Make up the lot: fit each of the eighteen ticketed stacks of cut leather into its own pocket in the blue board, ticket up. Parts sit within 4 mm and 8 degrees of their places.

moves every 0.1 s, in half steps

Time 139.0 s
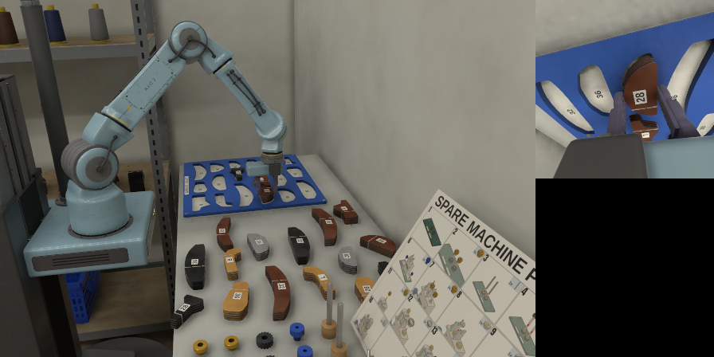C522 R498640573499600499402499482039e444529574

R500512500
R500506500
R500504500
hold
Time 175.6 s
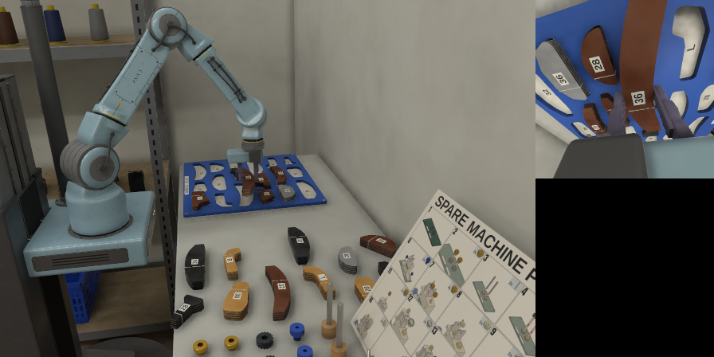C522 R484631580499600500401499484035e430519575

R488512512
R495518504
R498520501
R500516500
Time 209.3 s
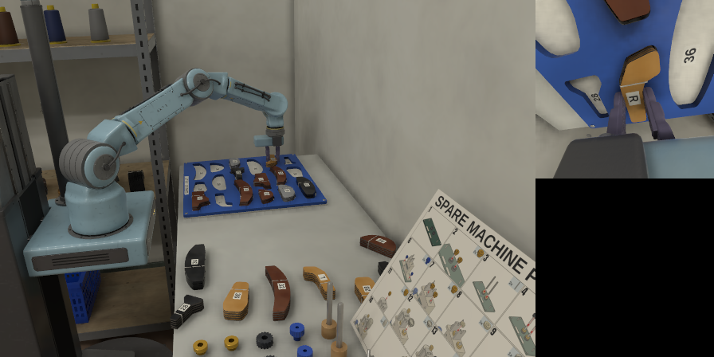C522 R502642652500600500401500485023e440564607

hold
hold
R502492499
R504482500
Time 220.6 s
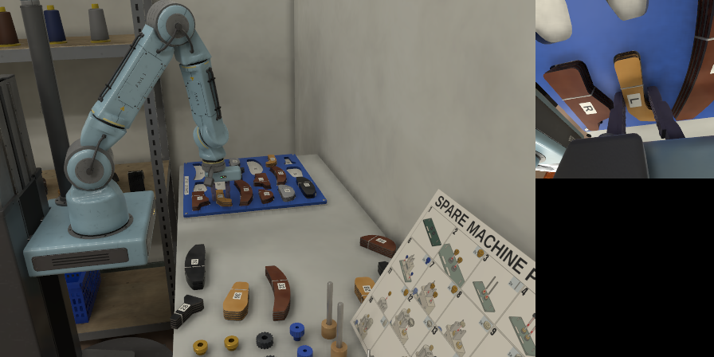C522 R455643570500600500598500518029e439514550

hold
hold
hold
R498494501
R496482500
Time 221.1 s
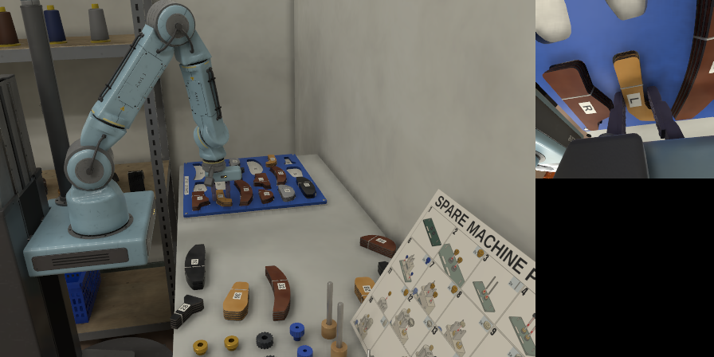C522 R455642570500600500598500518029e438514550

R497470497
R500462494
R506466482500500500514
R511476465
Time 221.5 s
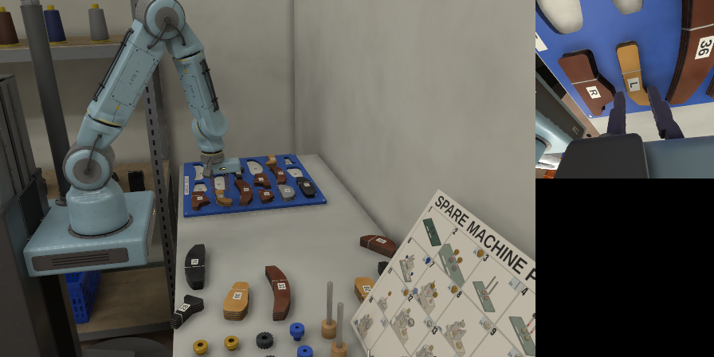C522 R455635568500600500598499518031e434509543

R521486441
R529496419
R536500399500502500500
R541500385500504500500
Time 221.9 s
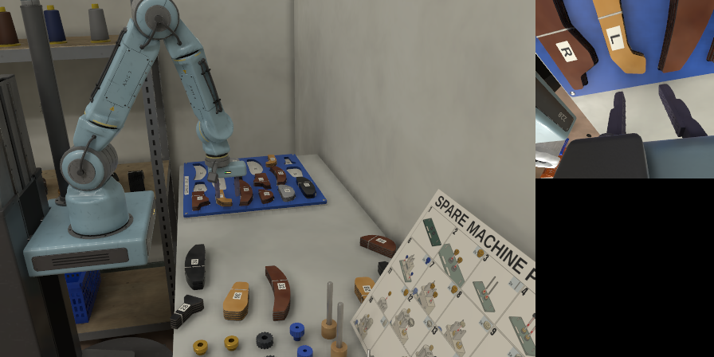C522 R461633552500600500598500518043e434508530

R544500376
R543500374498502501500
R543500374498502501500
R545500373500502500500
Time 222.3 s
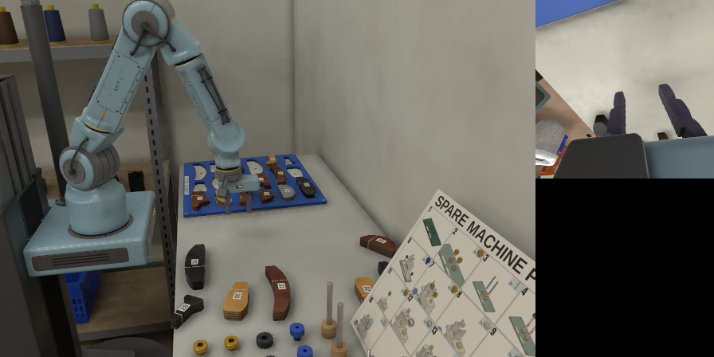C522 R471633524500600500599500516043e435510512

R546500375500502500500
R545500373500504500500
R545500373
R543500374499502498500
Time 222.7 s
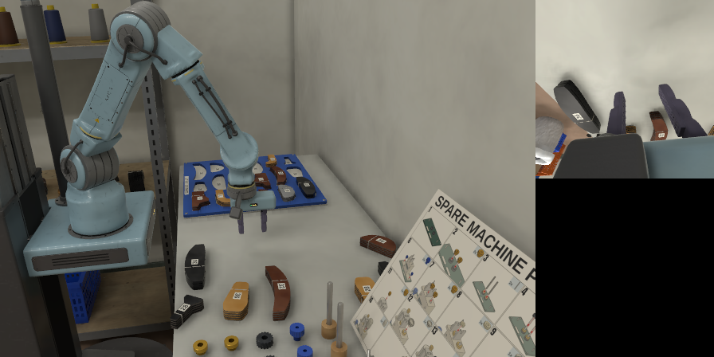C522 R480633501500600501599500513043e434516494

R543500374497502499500
R543500374498502501500
R542502383500502500500
R537502396
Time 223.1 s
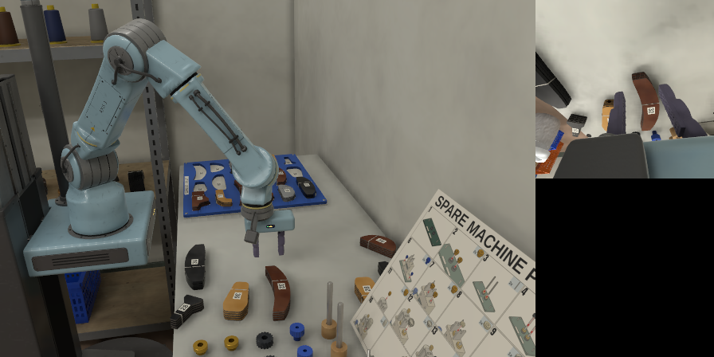C522 R491633471500600500599500512043e435524480

R531504413499502498500
R523506434
R515508457
R510508476
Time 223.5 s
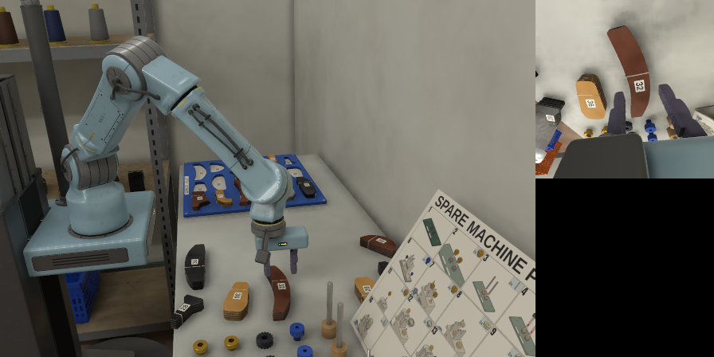C522 R496635456500600500599500511043e436530472

R505512487
R502516495
R500516500
R499510503
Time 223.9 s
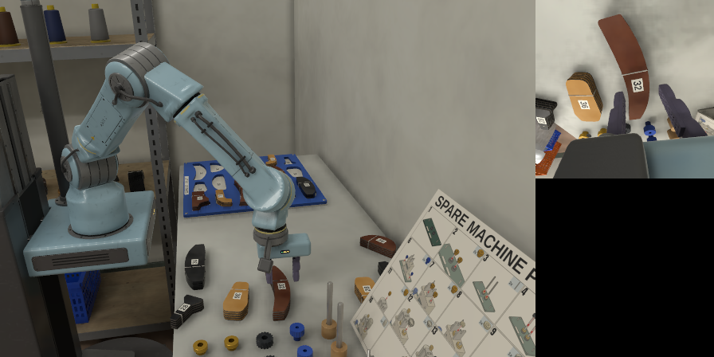C522 R497638454500600500599500511043e437533471

R500506500
hold
hold
hold
R501506502500502500500
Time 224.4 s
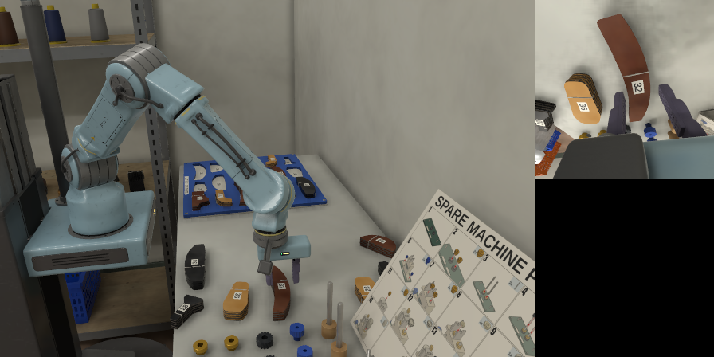C522 R497638454500600500599500511043e438533471

R501514502
R500518500
R500520500
R500516500
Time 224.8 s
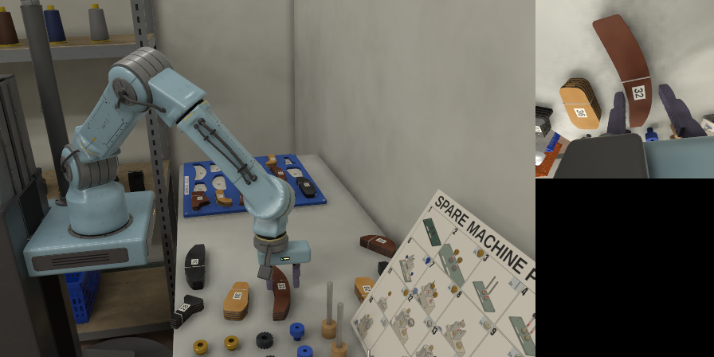C522 R497642454500600500599500510043e439535470

R500512500
hold
hold
R500500500500500500481
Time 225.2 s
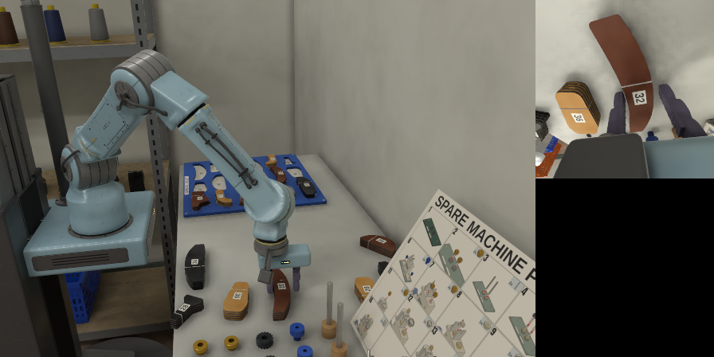C522 R497643454500600500599500510043e440536470

hold
hold
hold
hold
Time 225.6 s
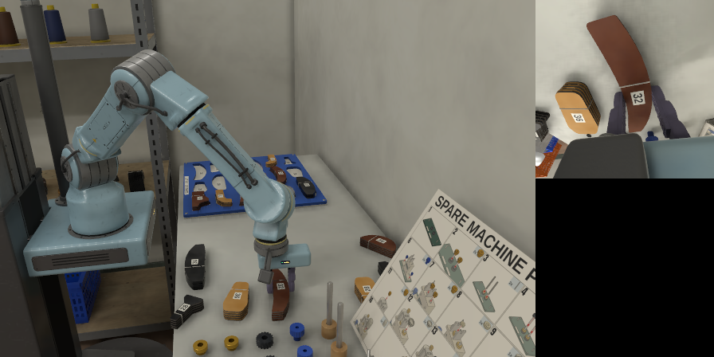C522 R497643454500600500599500510033e440536470

hold
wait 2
R500488500
R500476500
R499464503
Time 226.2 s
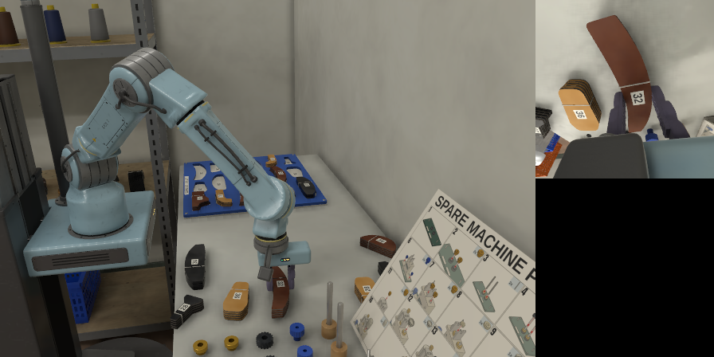C522 R497641454500600500599500510032e439535470

R498458510
R492458527
R484462545
R474474569
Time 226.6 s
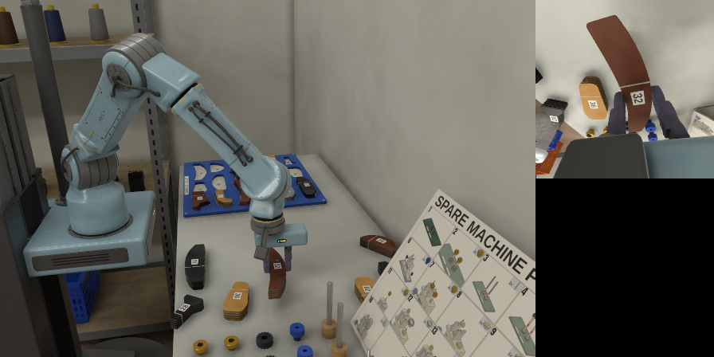C522 R495633460501600500599499510032e435528475

R468482589
R464492606
R459498616501498502500
R455500622
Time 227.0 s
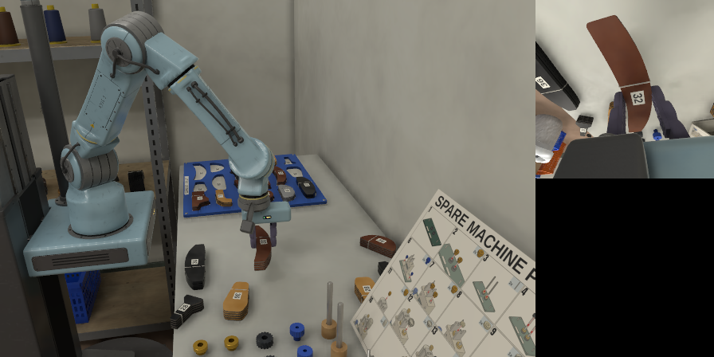C522 R487630482500600500599500511032e433518487

R455498622500498500500
R455498622
R456500624
R457500622500498500500
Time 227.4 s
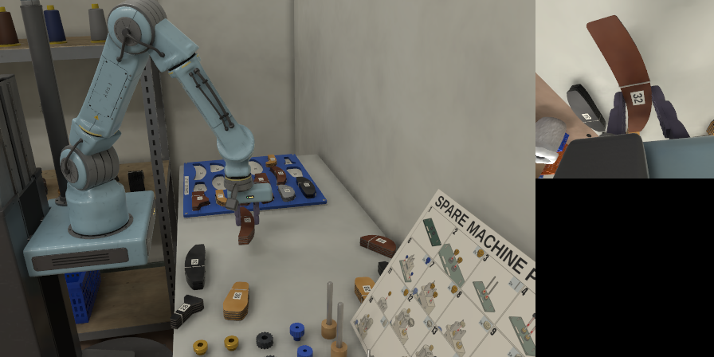C522 R478630505500600500599500512032e432511502

R457500622
R455500622
R455500622
R456500624501498502500
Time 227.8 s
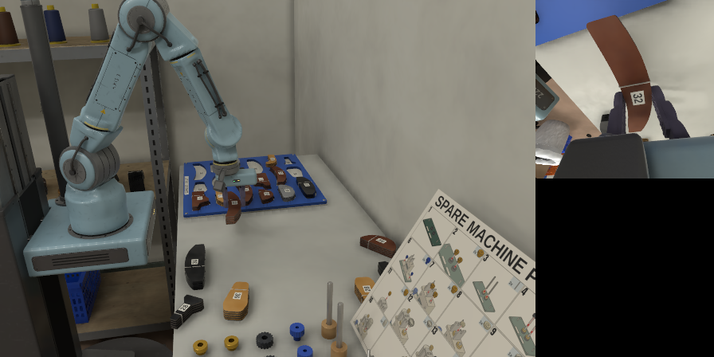C522 R467630535500600499599500513032e431507519

R457500622
R456500624502498499500
R455498622
R456498624
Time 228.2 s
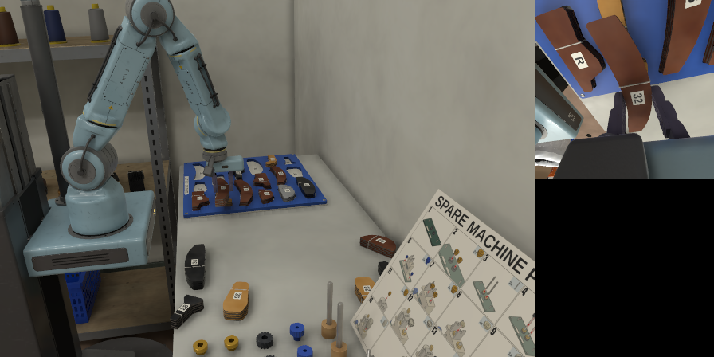C522 R457630561501600500599500514032e430506536

R458500623500498500500
R456500624
R454500625
R455500622
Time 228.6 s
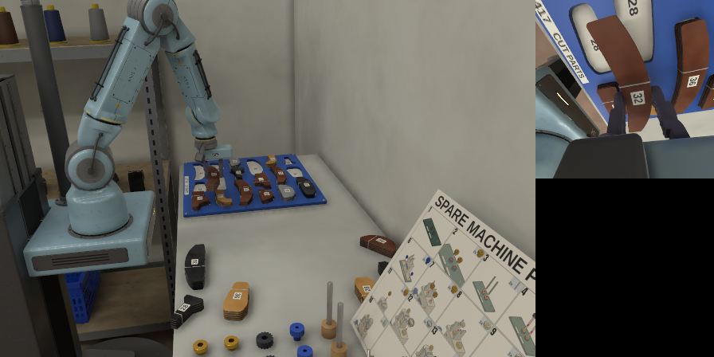C522 R449630584501600499599499515032e428508553

R455500622501498502500
R456500624
R458500619502498499500
R461500609
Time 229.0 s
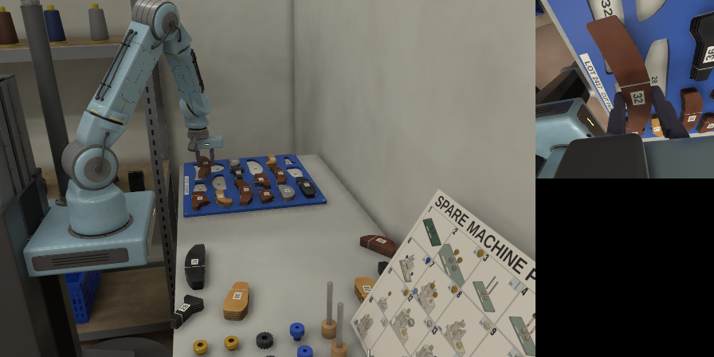C522 R438630614500600500599500516032e426513568

R465502594
R474504573
R481506553500498500500
R490510532
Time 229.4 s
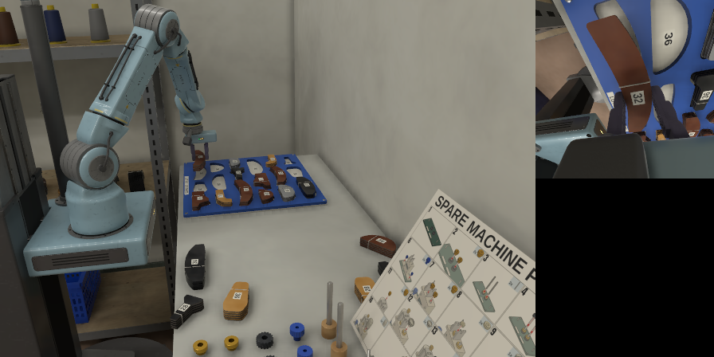C522 R431631631500600500599500517032e424517579

R494512518
R498516505
R499518503
R500516500
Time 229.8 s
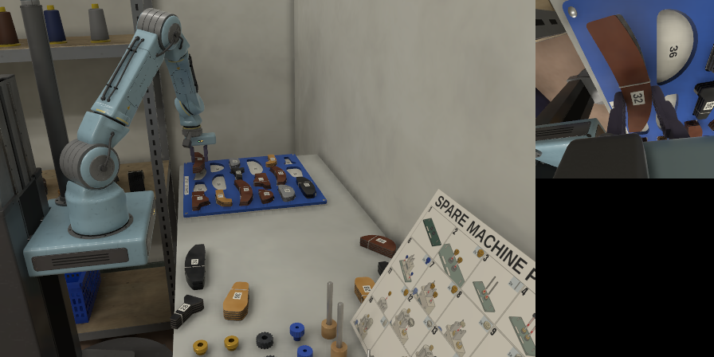C522 R431634633500600500598500517032e424520582

R502512499
hold
R500504500
hold
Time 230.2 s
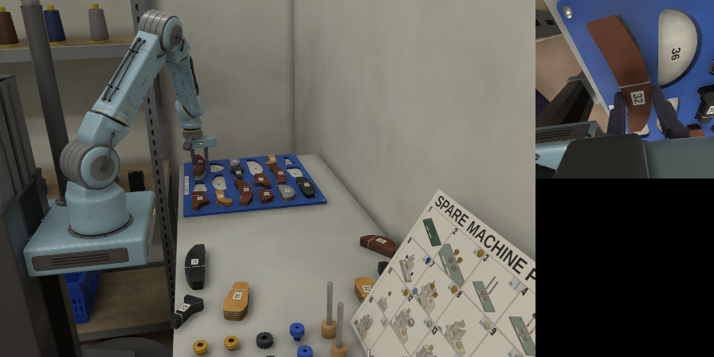C522 R431636633500600500599500517032e425521583

hold
hold
R500506500
R500512500
R500518500
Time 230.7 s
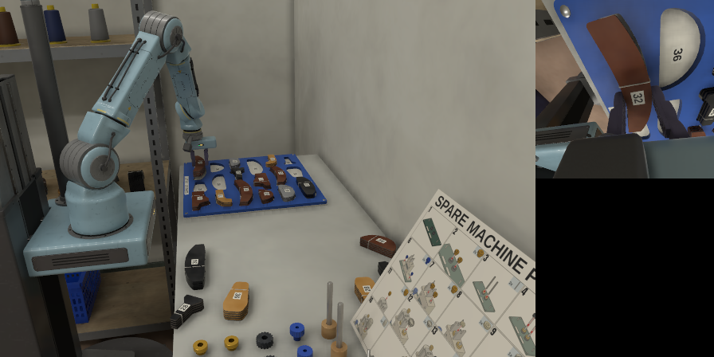C522 R431638633500600500598500517032e425522584

R500520500
R500518500
R500514500
hold
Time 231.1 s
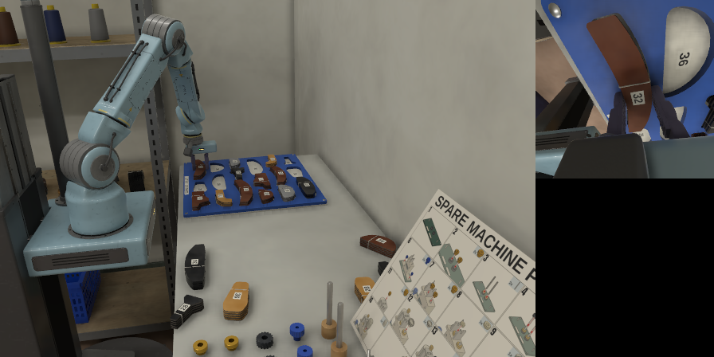C522 R431641633500600500598500517032e426524586

R500502500
hold
R500502500
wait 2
R500502500500500500510
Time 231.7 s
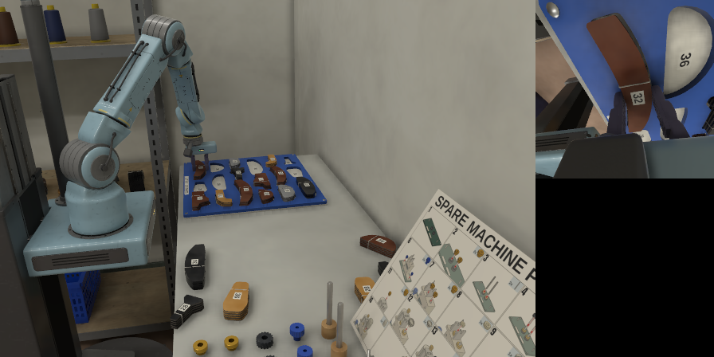C522 R431642633501600500598499517032e426524587

R500502500500502500506
hold
R500500500500500500500
R499492498
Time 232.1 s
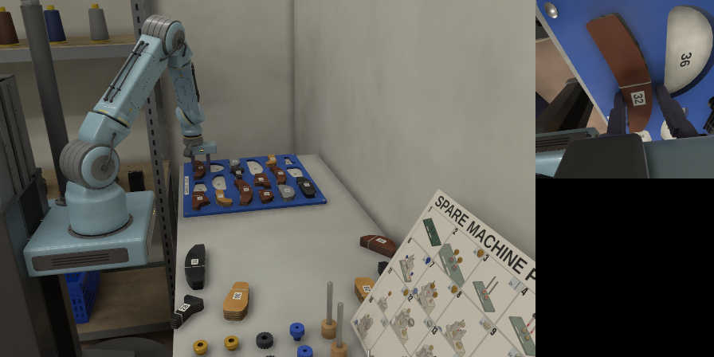C522 R431642633501600500599499517039e426524587

R497482499
R497470497
R500462496
R507464484500500500515
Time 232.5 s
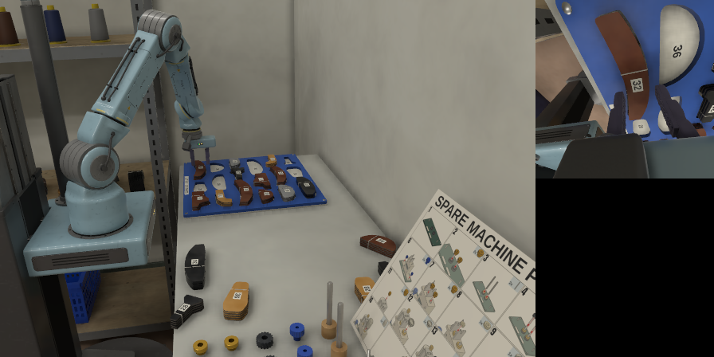C522 R430637632501600500599499517039e424520583

R514476466500502500500
R525488444
R531496424498504501500
R537500402498506501500
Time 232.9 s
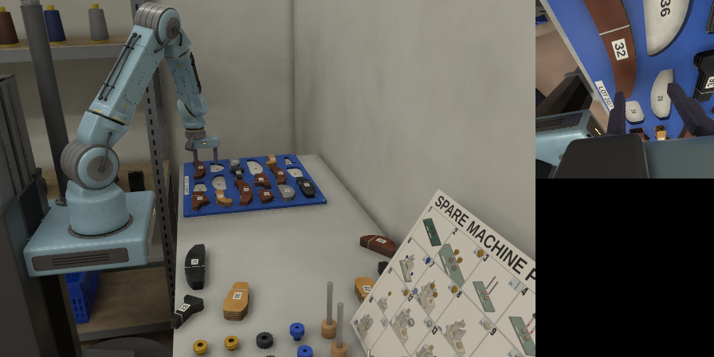C522 R436633619501600499599500514054e425516575

R544502387500506500500
R545500379500506500500
R543500378500506500500
R540500377500506500500
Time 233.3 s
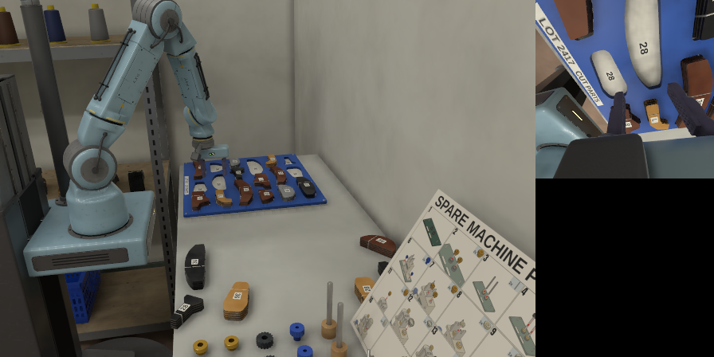C522 R446633593501600500600499510054e429511560

R539500375500506500500
R539500375500506500500
R537500374500506500500
R535500375498506501500
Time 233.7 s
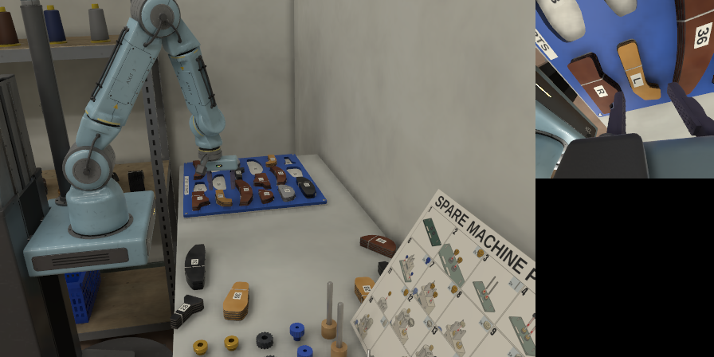C522 R454633566500600500600500505054e431508543

R532500374498506501500
R532500372500506500500
R530500373500506500500
R528500374500506500500
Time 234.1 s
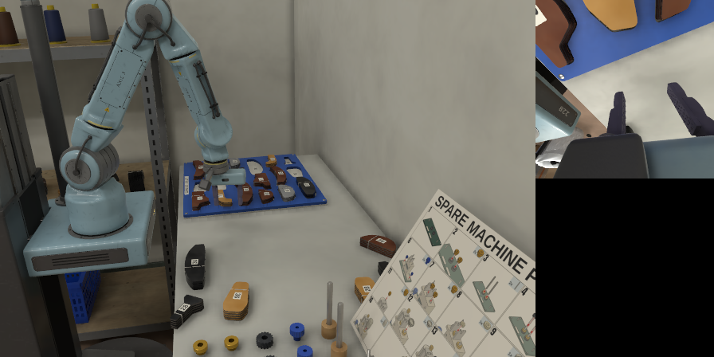C522 R461633538500600500600500501054e432507525

R526500375499506498500
R524498371497506499500
R523498372498506501500
R520500371500506500500
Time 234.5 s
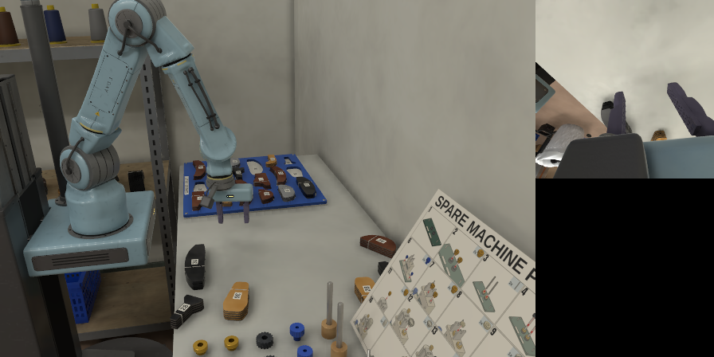C522 R466633514500600500600500497054e430509507

R517502369500506500500
R516500372500506500500
R514500373500506500500
R513500369498506501500
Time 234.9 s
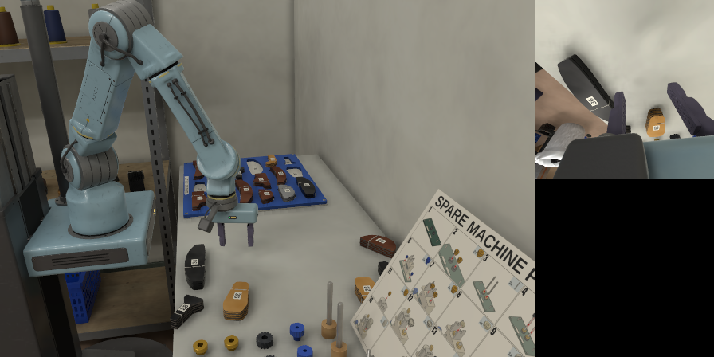C522 R470633483500600500600500492054e426513489

R511500370498506501500
R510500377500506500500
R507502391
R505504412499504498500
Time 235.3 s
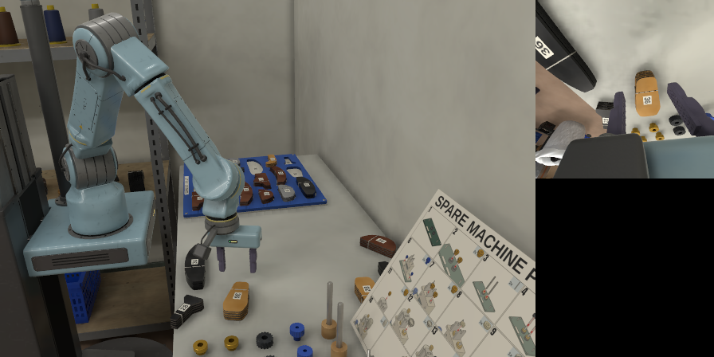C522 R472633460500600500599500489054e423519476

R502504432
R501506456498502501500
R503510475
R502514488
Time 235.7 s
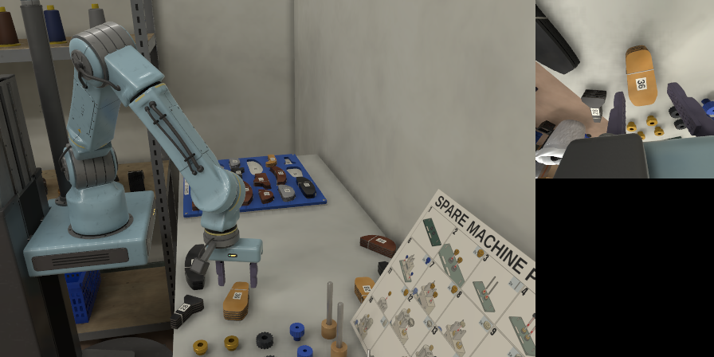C522 R473635449500600500599500487054e423523470

R500516496
R500514500
R500510500
R500506500
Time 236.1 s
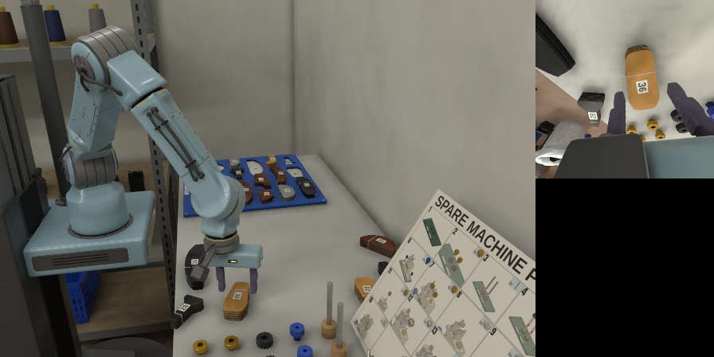C522 R473638449500600499599500487054e424525469

hold
hold
hold
R501506502502502499500
R501514502
